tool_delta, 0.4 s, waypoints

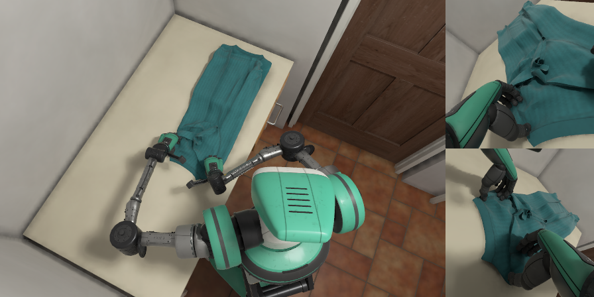R -34 1370 414, -1 100 4, -15 -4 99, 47, tips 15 15 125, 22 78 126, 4 78 125, -12 78 122, -27 81 109. L -195 1371 520, 0 100 3, -29 3 -96, 46, tips 15 -16 125, 21 -78 125, 4 -77 125, -12 -78 122, -28 -80 109. Base. Camera 2187, 2 93 35, 100 -2 0

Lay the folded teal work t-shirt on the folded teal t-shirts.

R500501504500500500485t500507500i499491499m500492500r500492500l500493500 L500500505500500500476t500493500i500507501m500508500r500508500l501509500 B500500500
